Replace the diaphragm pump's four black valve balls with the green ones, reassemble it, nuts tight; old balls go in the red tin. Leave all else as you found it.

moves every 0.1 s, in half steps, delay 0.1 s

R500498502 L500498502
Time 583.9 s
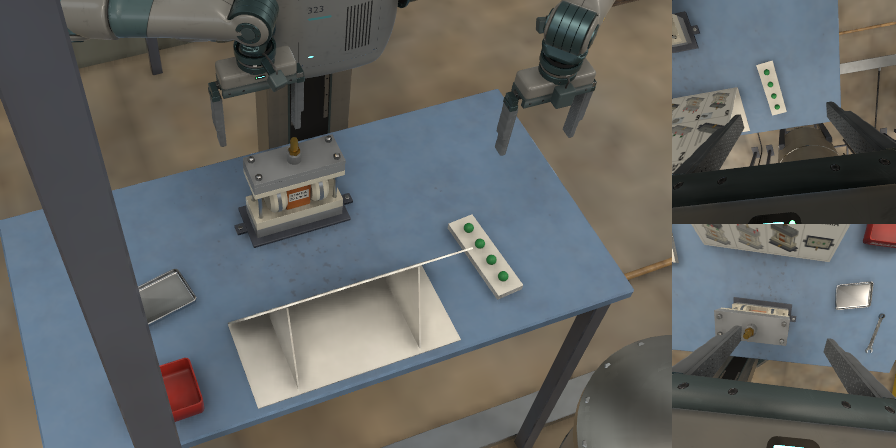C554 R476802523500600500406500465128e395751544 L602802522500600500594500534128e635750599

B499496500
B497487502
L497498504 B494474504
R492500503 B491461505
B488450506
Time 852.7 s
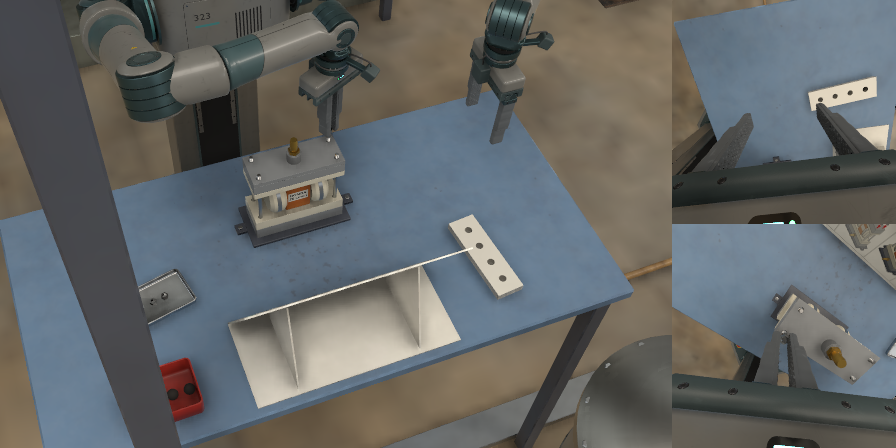C554 R508833553500600500433500426012e433764514 L586829558500600500536500407098e607785637

R496524501
R496518501
R496514501
hold
hold
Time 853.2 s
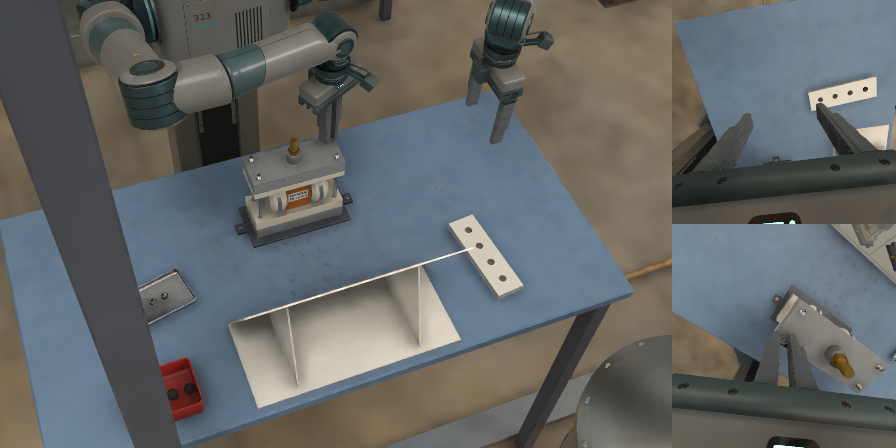C554 R508838553500600500433500426012e434768512 L586829558500600500536500407098e607785637

hold
R498502502500544500500e499482508
R498502502500590500500
R498502500500626500500
R498502500500640500500e497452524
R498502500500642500500
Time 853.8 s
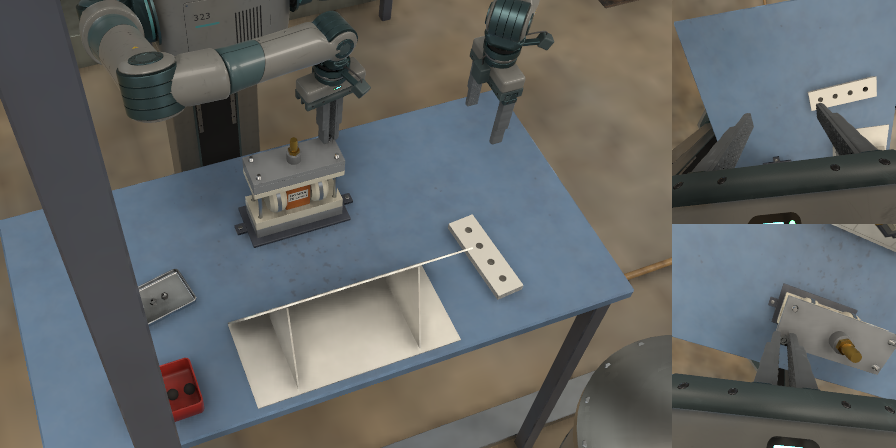C554 R508838553500600500411500455012e433763514 L586829558500600500536500407098e607785637

R496502499498644500500
R496502499498644500500e497446534
R496502499498644500500
R496502499498644500500e500440542
R496502499498644500500
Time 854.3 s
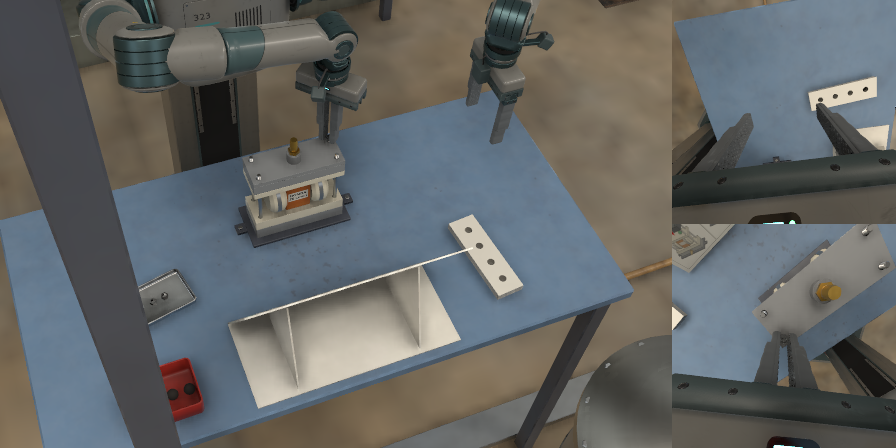C554 R508838553500600500414500551012e432753520 L586829558500600500536500407098e607785637

R496502499498646500500
R496502499498646500500e508440556
R496502501500644500500
R496502501500644500500
R496502501500644500500e516442571
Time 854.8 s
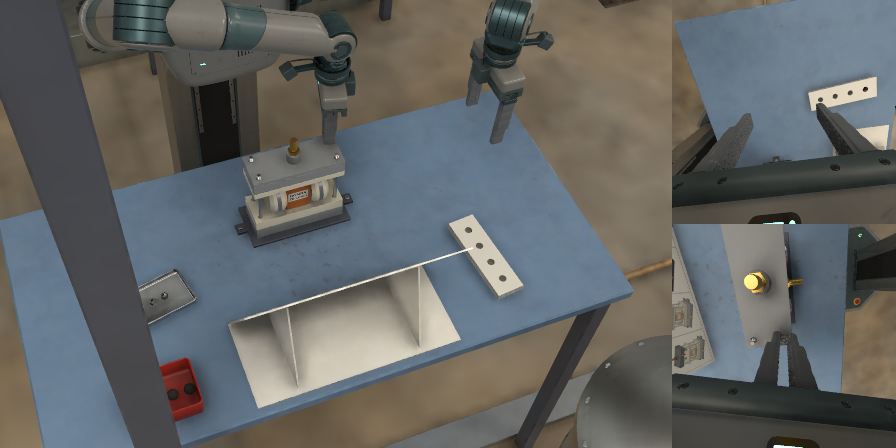C554 R508838553500600500498500600012e432740530 L586829558500600500536500407098e607785637

R496502501498644502500
R496500501498644502500
R496500501498644502500
R496500501500644500500
R496500501500644500500
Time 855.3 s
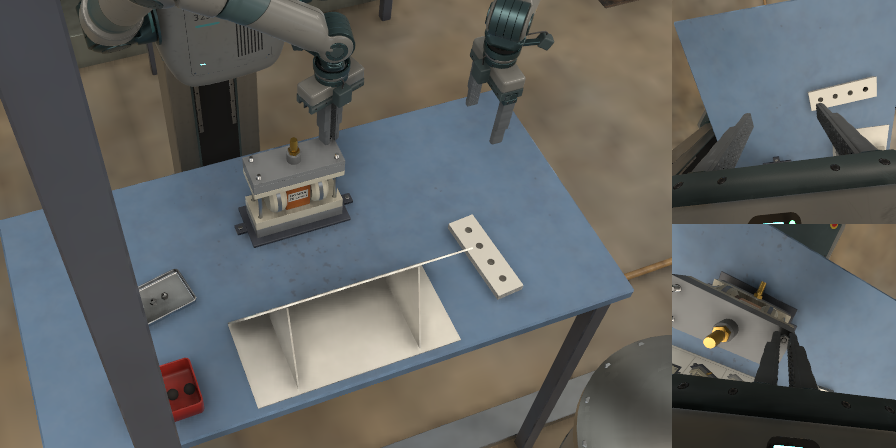C554 R508838553500600500583500556012e434729545 L586829558500600500536500407098e607785637

R496500501500644500500
R496500501498636502500e537468594
R498500502498600502500
hold
R498500502
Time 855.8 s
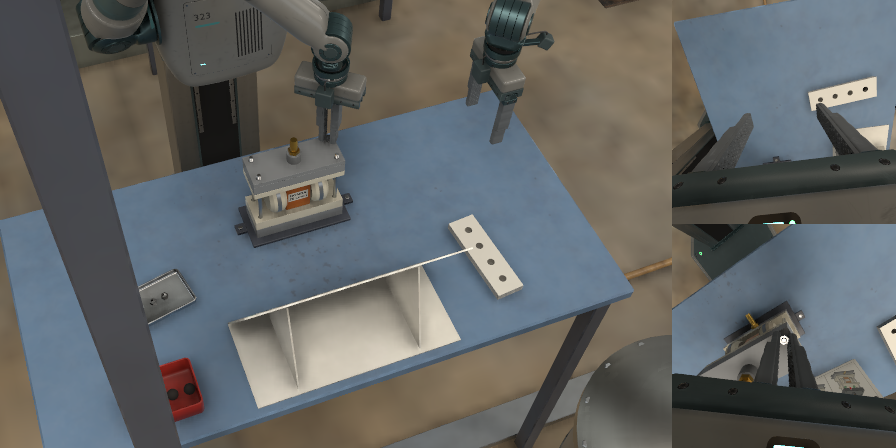C554 R508838553500600500593500464012e439721562 L586829558500600500536500407098e607785637

hold
hold
hold
R498500502500500500510
hold
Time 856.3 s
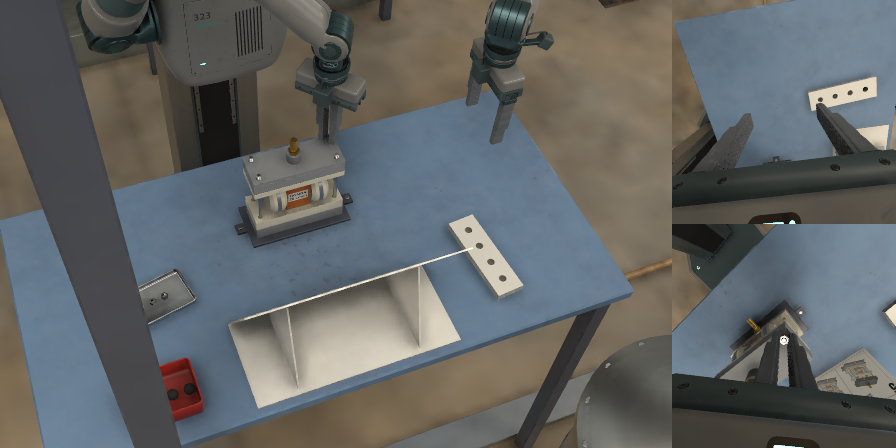C554 R508838553500600500589500455012e440720564 L586829558500600500536500407098e607785637

hold
hold
R496498501500474500500e490514460
R496498501500432500500e473536405
R496498501500392500500
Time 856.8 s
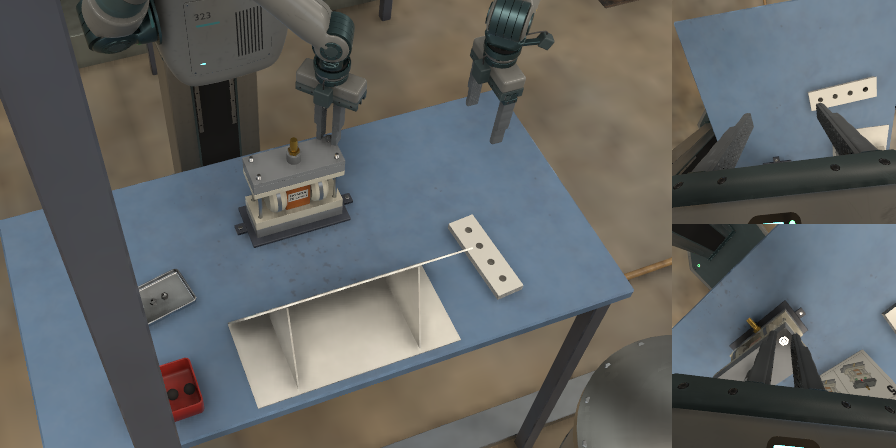C554 R508838553499600500592500461022e440721564 L586829558500600500536500407098e607785637

R498498498502368498500
R498498498500360498500
R498498502500358500500
R497500504500358500500
R498500502500358500500
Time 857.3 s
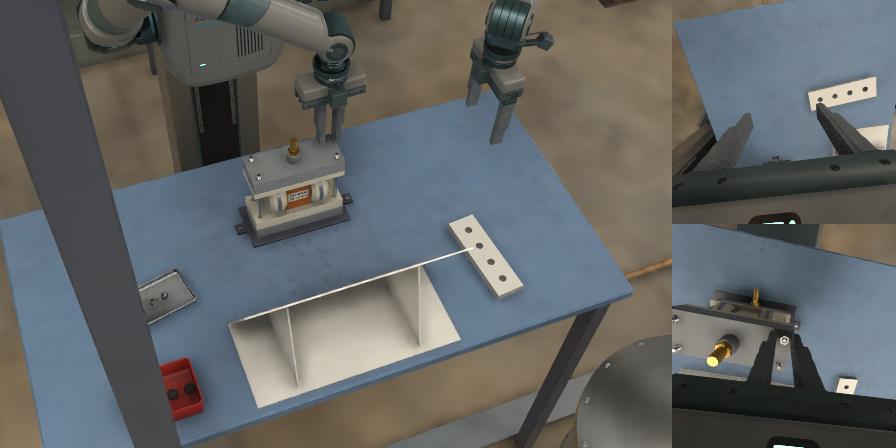C554 R508838553500600500587500550022e433730542 L586829558500600500536500407098e607785637

R498500500502358500500
R498498500500358500500e497564435
R498498502500358500500
R498498502500358500500
R498500502500358500500e501564450
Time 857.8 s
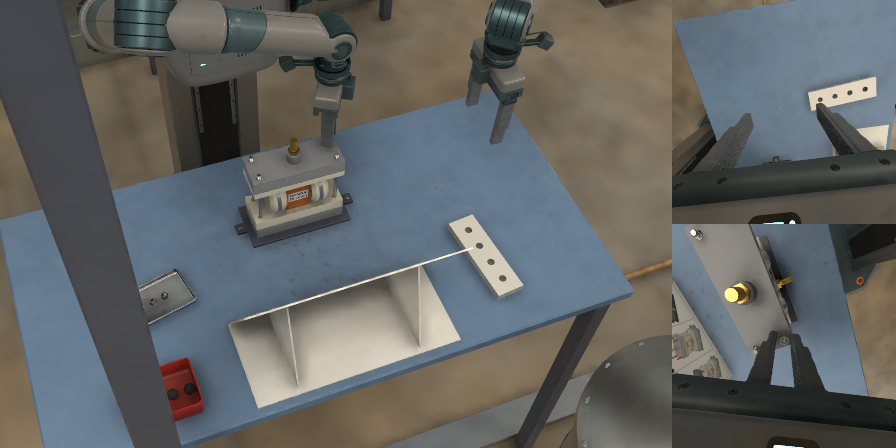C554 R508838553500600500505500600022e432743528 L586829558500600500536500407098e607785637

R496500501502358500500
R496500501502356500500
R496498501502356500500e507562463
R498498502500356500500
R498498502500358500500
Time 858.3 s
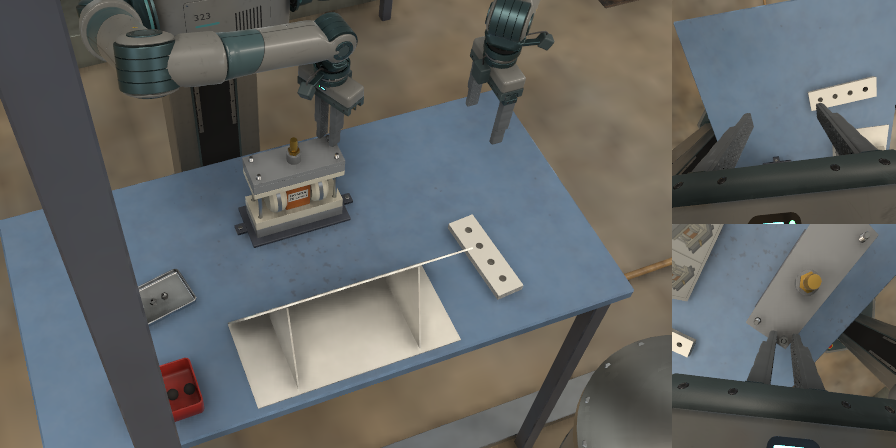C554 R508838553500600500418500557022e432756518 L586829558500600500536500407098e607785637

R498500502500358500500e512558473
R498500502500358500500
R498500502500356500500
R498500502500356500500e511552481
R496498501500358500500e510538487
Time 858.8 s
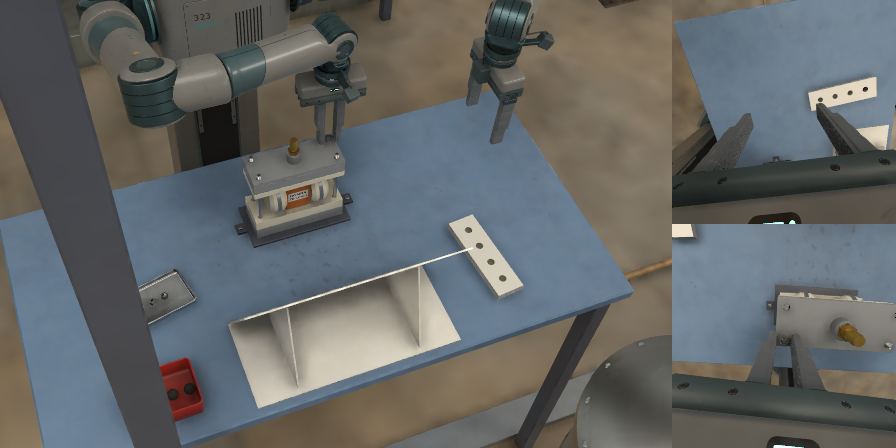C554 R508838553500600500408500461022e433767513 L586829558500600500536500407098e607785637

R496498501500360500500e507528491
R496498501500362500500
R498498502500360500500
R498500502500380500500
R498498502500420500500e509524495
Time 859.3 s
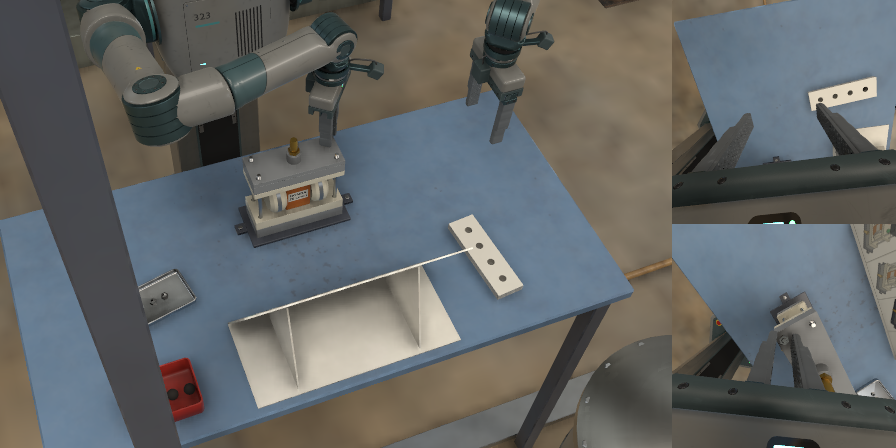C554 R508838553500600500489501401022e435776509 L586829558500600500536500407098e607785637

hold
hold
R496498501500498500484
hold
R498500502500500500500
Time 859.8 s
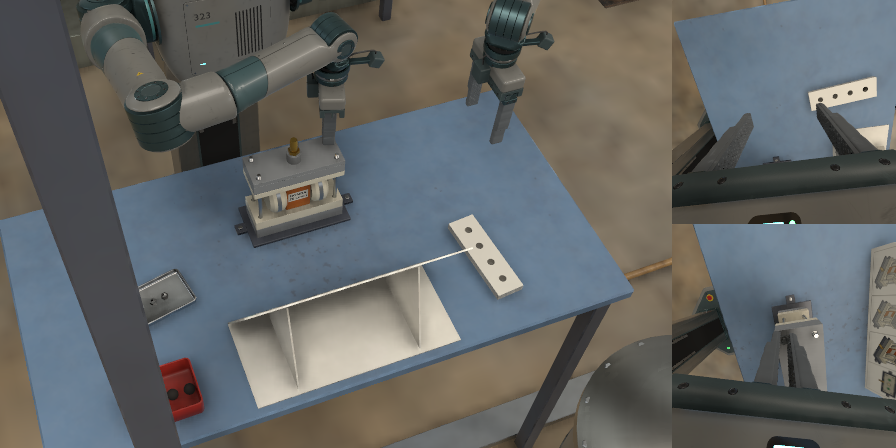C554 R508838553500600500506500400012e435777509 L586829558500600500536500407098e607785637

hold
R498500502500520500500
R498500502500562500500
R498500502500604500500e495470509
R498500502498630500500
R498500502498640500500
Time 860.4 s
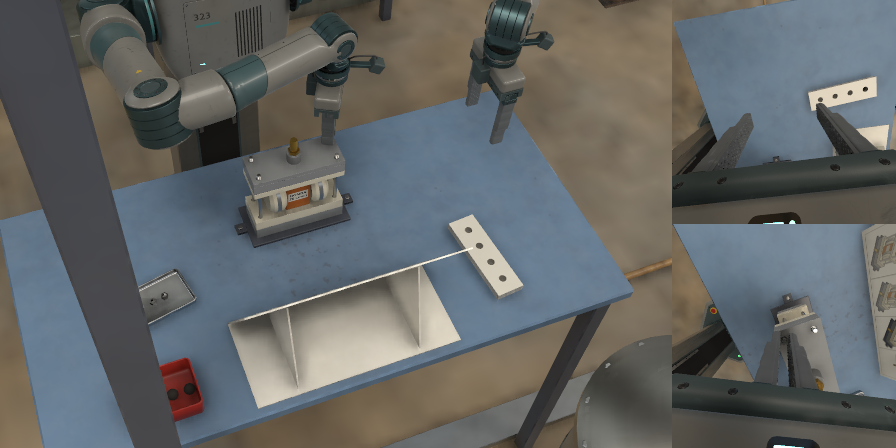C554 R508838553500600500480500402012e435775510 L586829558500600500536500407098e607785637

R498500502498642500500e493454517
R498500502500642500500
R498500502500644500500
R498500502498644500500e495448523
R496500501498644500500
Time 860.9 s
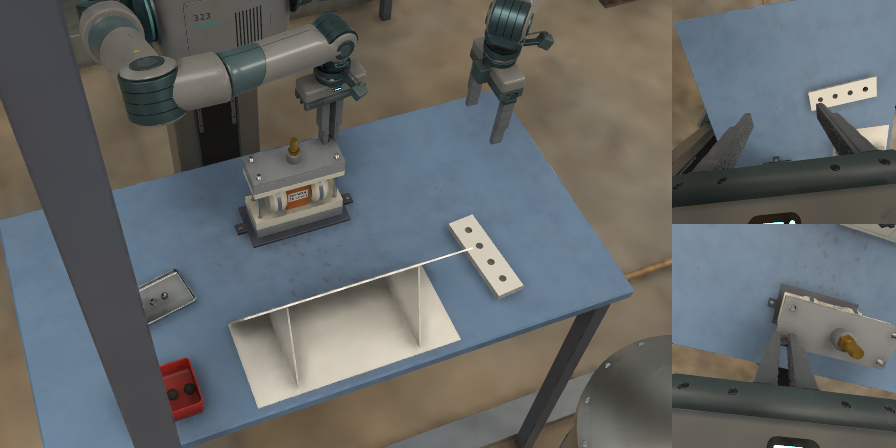C554 R508838553500600500407500463012e433765513 L586829558500600500536500407098e607785637

R496500501498642500500
R496500501498642500500e495446532
R496500501498642500500
R496498501498644500500e498442540
R496498501500644500500
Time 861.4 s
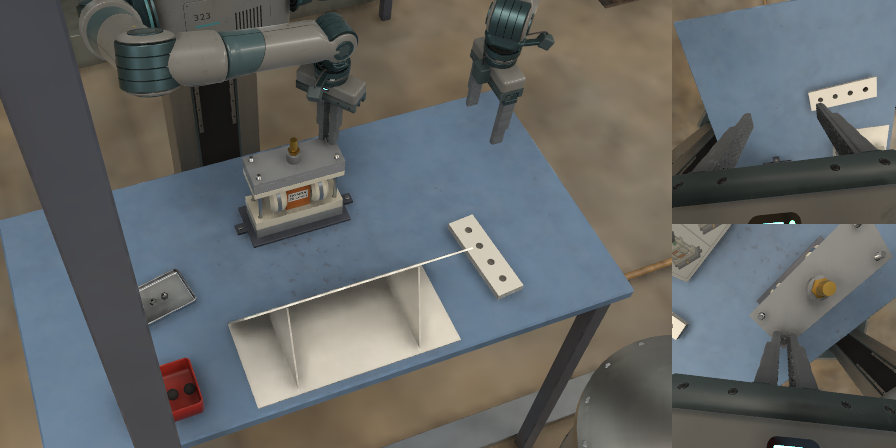C554 R508838553500600500419500558012e432754519 L586829558500600500536500407098e607785637

R496498501500644500500e503440547
R496498501500644500500
R496498501498642500500
R496498501498642500500
R496498501498642500500e513442566
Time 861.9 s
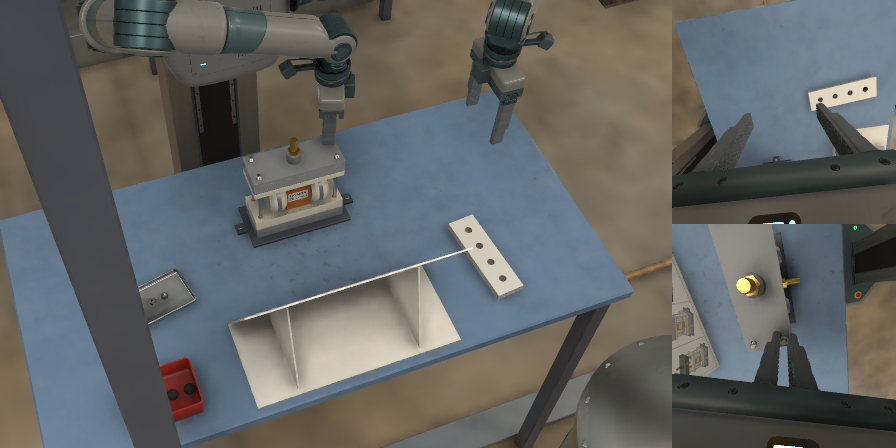C554 R508838553500600501506499600012e432742529 L586829558500600500536500407098e607785637

R496498501500644500500
R496498501500644500500
R496498501498644502500
R496498501498642502500e528450587
R496498501498642502500
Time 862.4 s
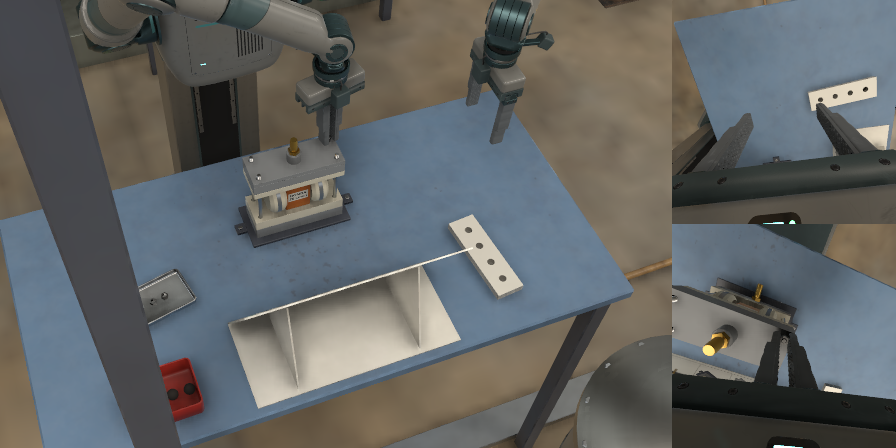C554 R508838553500600501588499548012e434730542 L586829558500600500536500407098e607785637

R496498501498642500500
R496498501498622500500
R498498502500580500500
hold
R498498502500512500500
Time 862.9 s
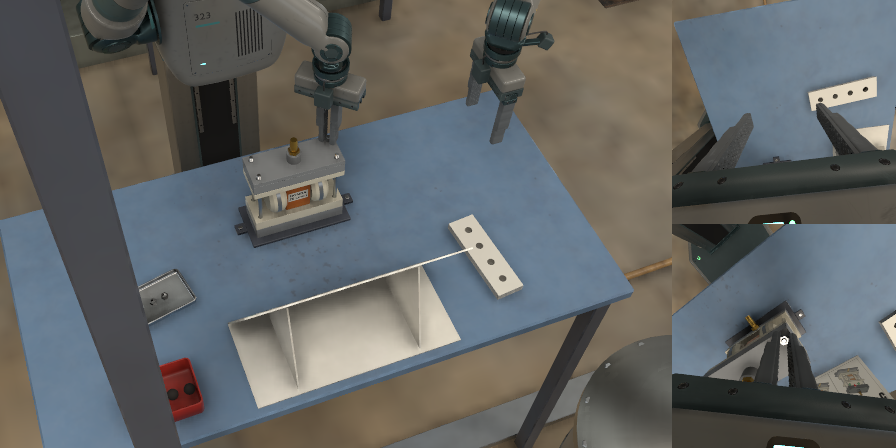C554 R508839553500600500592500461012e438722559 L586829558500600500536500407098e607785637

hold
hold
R498498502500500500510
hold
hold
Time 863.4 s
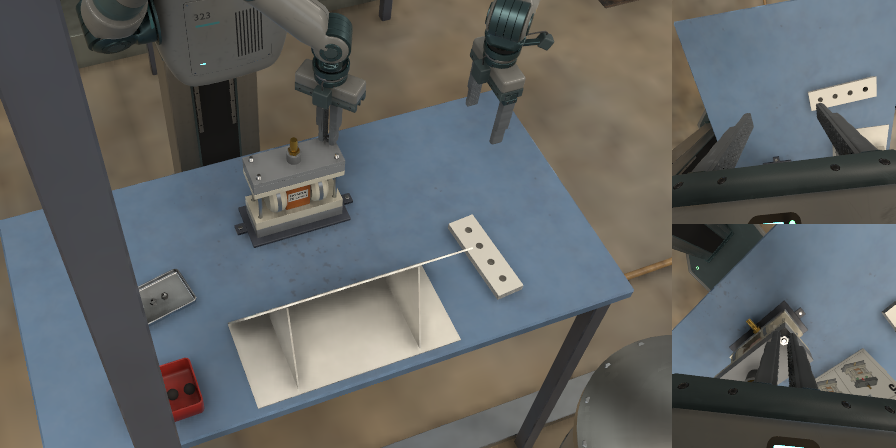C554 R508839553500600500590500456022e438721560 L586829558500600500536500407098e607785637

hold
R496498499500494500500
R496498501500460500500e491522452
R496498501500416500500
R496498501500380500500
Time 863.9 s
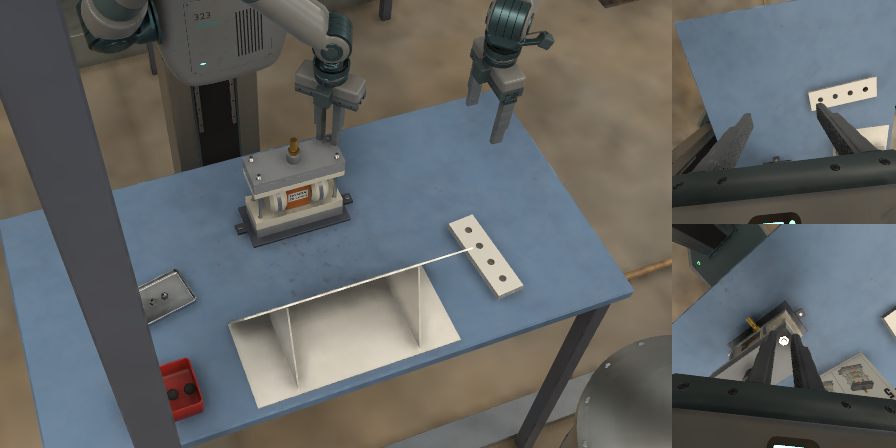C554 R508838553500600500594500465022e438722558 L586829558500600500536500407098e607785637

R498498498500364500500
R498498500500360500500
R498500502500358500500
R498500502500358500500
R498500502500358500500
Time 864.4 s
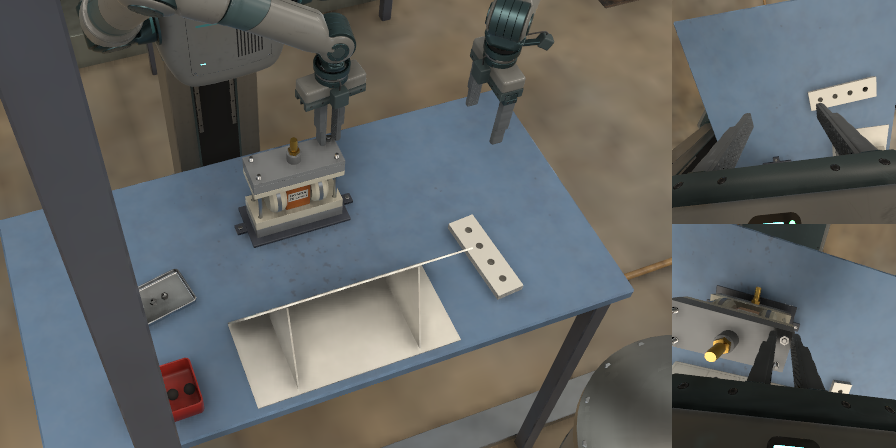C554 R508838553500600500583500556022e433732540 L586829558500600500536500407098e607785637

R498498502500358500500
R498498502500358500500e497564439
R496498501502358500500
R496498501502358500500e501562450
R496500501502358500500
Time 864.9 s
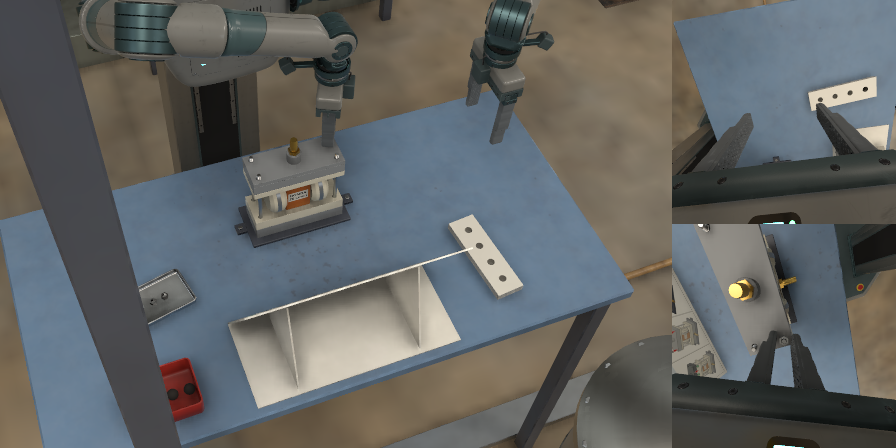C554 R508838553500600500487500599022e432747524 L586829558500600500536500407098e607785637

R498500502500356500500
R498500502500356500500
R498498502500356500500e507560465
R498498502500358500500
R498498502500358500500
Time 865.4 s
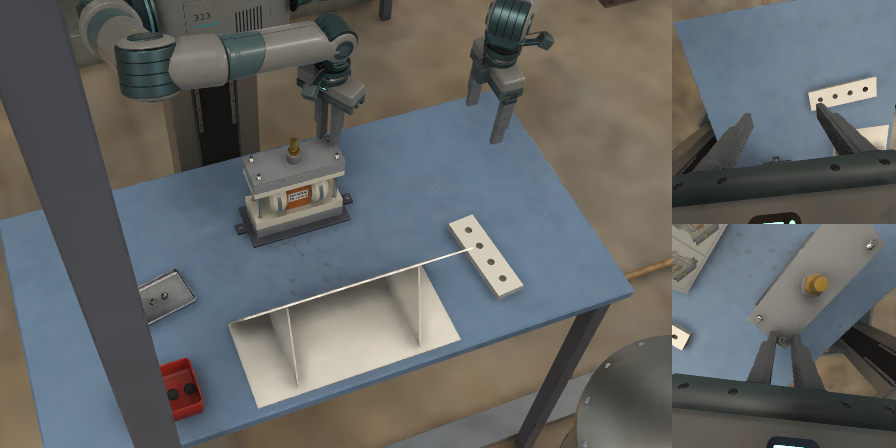C554 R508838553500600500414500550022e432757517 L586829558500600500536500407098e607785637

R498500502500358500500e510556475
R496500501500358500500
R496500499500356500500
R496498501500356502500e513552482
R498498502500358502500e512534490
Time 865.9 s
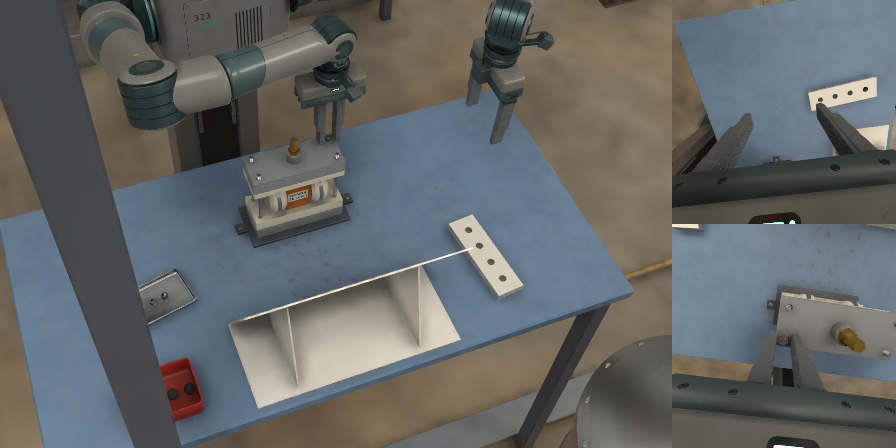C554 R508838553501600500411501454022e433768512 L586829558500600500536500407098e607785637

R498498502500362502500
R498498502500362500500e507532491
R498500502500362500500
R498500502500394500500
R498500502500436500500
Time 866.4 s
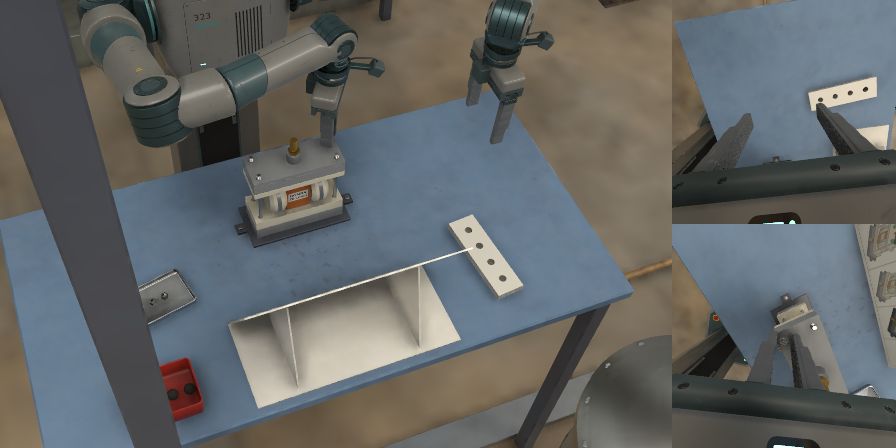C554 R508838553500600500488500401022e435775510 L586829558500600500536500407098e607785637

R498498502
R496498501500494500484
R496498501
hold
hold
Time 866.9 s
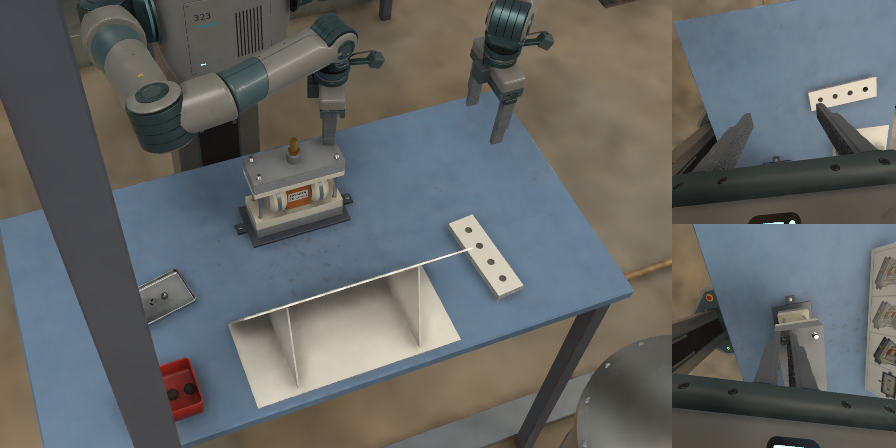C554 R508838553500600500506500400012e436778509 L586829558500600500536500407098e607785637

R496498501500502500500
R496498501500536500500
R496498501500580500500e495474507
R496498501500618500500
R496498501500636500500
R496498501500642500500e494454515
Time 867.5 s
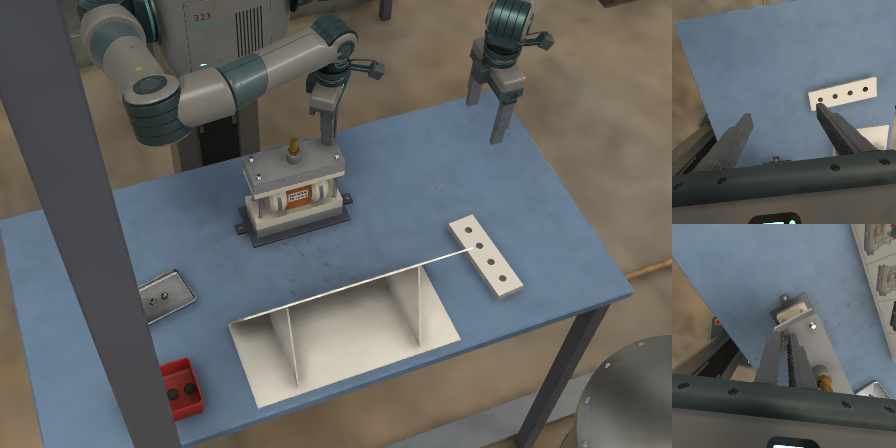C554 R508838553500600500464500407012e435774510 L586829558500600500536500407098e607785637

R496498501500642500500
R496498501498644500500
R496498501500644500500e497450524
R496498501500644500500
R496498501500642500500
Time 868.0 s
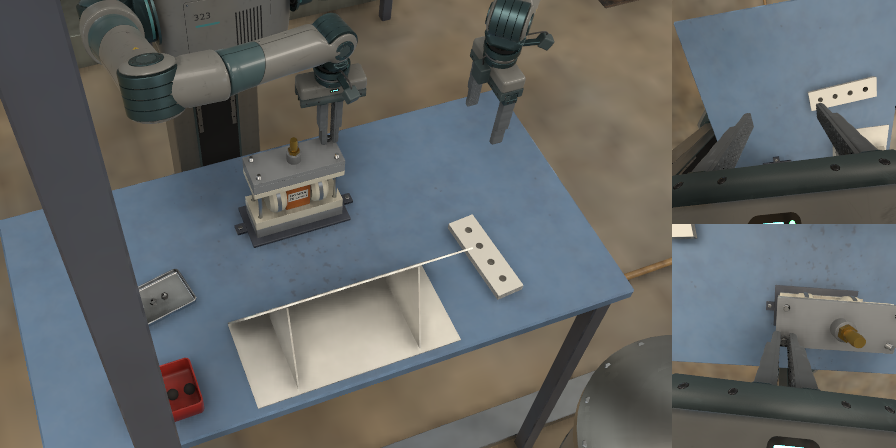C554 R508839553500600500402500481012e433765513 L586829558500600500536500407098e607785637

R496498501498642500500e498446530
R496498501500642500500
R498498502500644500500e501442538
R498498502500644500500
R498498502498644500500
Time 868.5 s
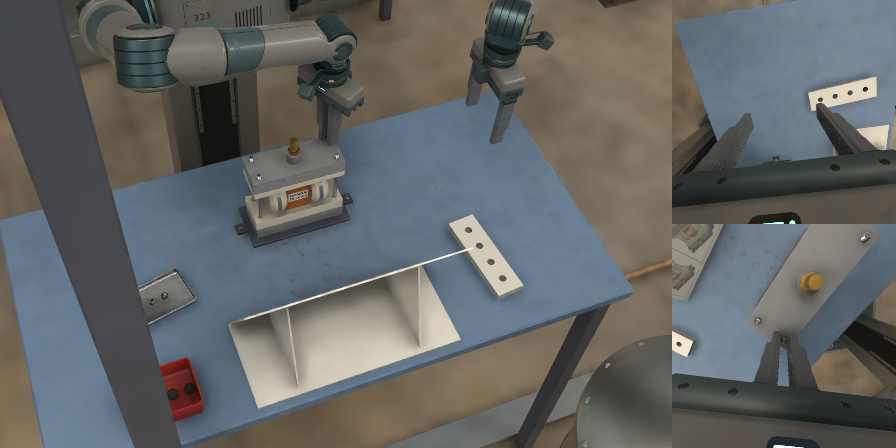C554 R508839553500600500431500572012e432753519 L586829558500600500536500407098e607785637

R498498502498642500500e505442549
R498498502498642500500
R498498502500642500500
R498498502500644500500e511442562
R498498502500644500500
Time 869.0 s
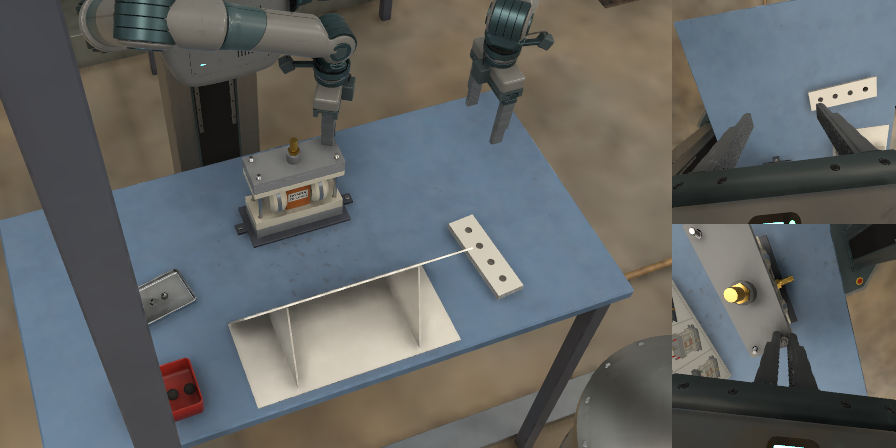C554 R508839553500600500524500597012e432741529 L586829558500600500536500407098e607785637

R498498500498644500500
R498498500498642500500
R498498500498642500500e523448582
R498498500498642500500
R498498500498642500500
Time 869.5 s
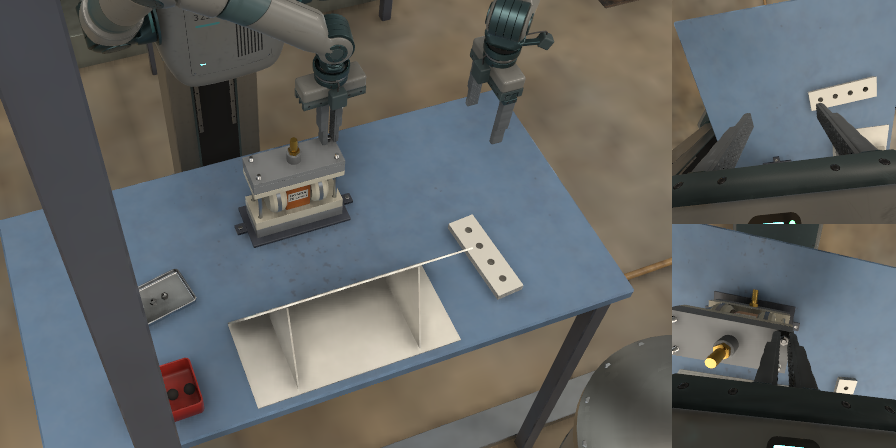C554 R508839553500600501595500531012e434730543 L586829558500600500536500407098e607785637

R496496499498640502500
R496496499498608500500
hold
R496496499498526500500
hold
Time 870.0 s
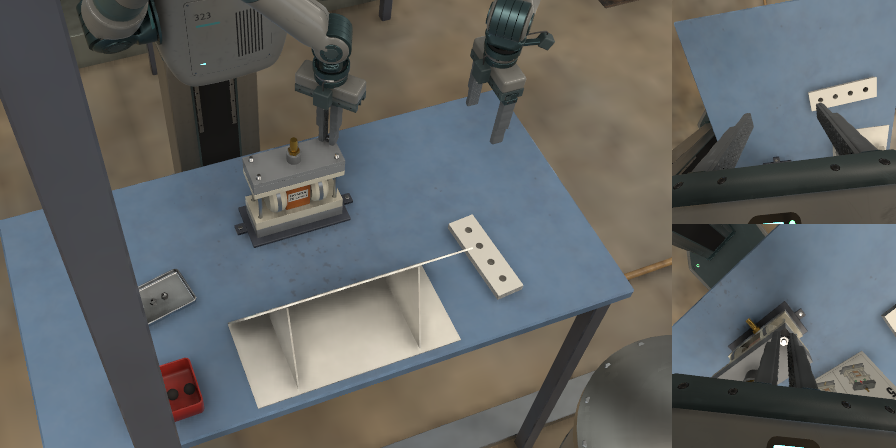C554 R508839553500600500590500457012e438722559 L586829558500600500536500407098e607785637

hold
hold
R496496499500498500510
hold
hold
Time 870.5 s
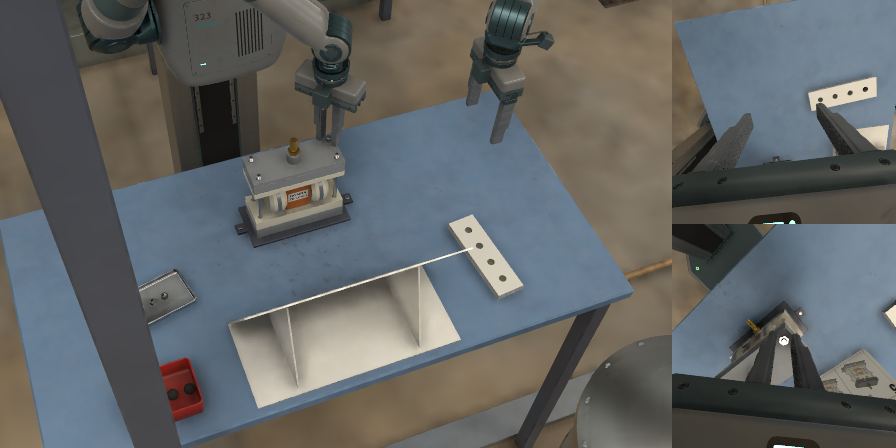C554 R508839553500600500590500456022e438722560 L586829558500600500536500407098e607785637

hold
R497500504500484500500e501512476
R497500504500442500500e489528438
R498500502500400500500
R496500499500372500500
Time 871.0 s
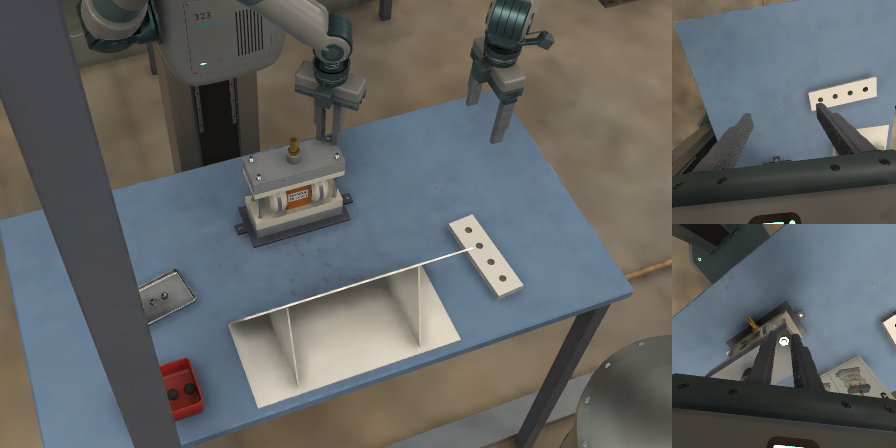C554 R508839553500600500596500471022e437723557 L586829558500600500536500407098e607785637

R498498498500362500500
R498498502500358500500
R498498502500358500500
R498498502500358500500
R496498499500358500500
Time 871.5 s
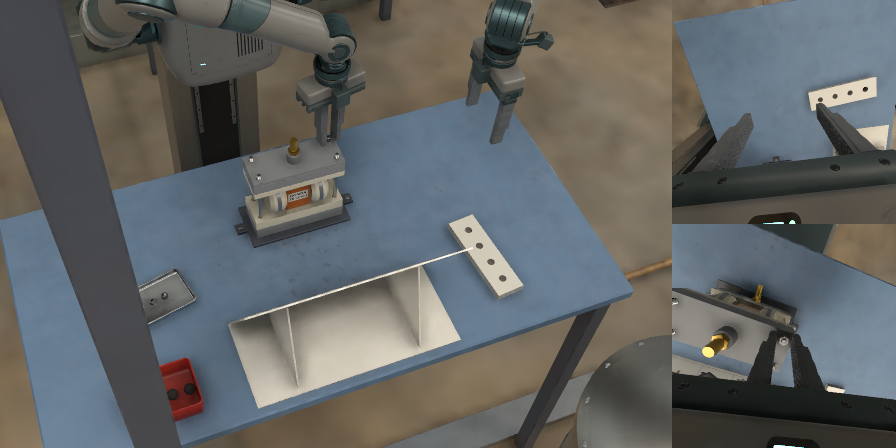C554 R508839553499600500571500570022e433736535 L586829558500600500536500407098e607785637

R498498500500358500500e495564437
R498500502500358500500
R498500502502358500500
R498500502502358500500e501564450
R498498502502358500500
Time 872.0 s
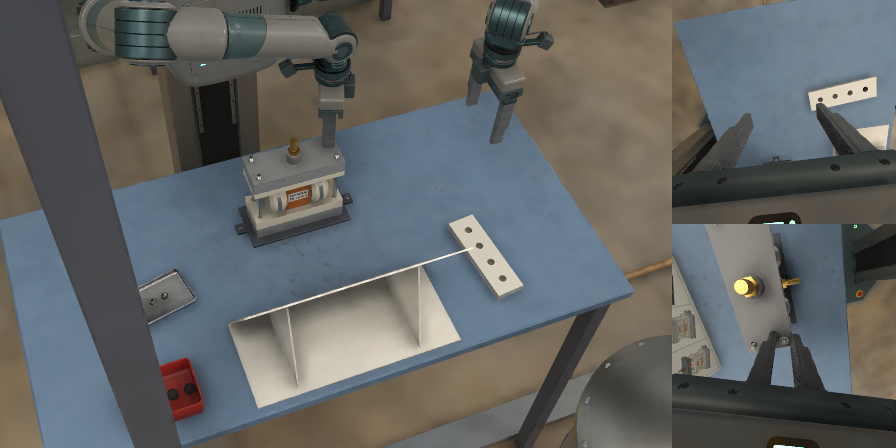C554 R508839553500600500489500599022e432746525 L586829558500600500536500407098e607785637

R496498501500356500500
R496498501500356500500e505560462
R496500501500356500500
R498500502500358500500
R498500502500358500500e510558473
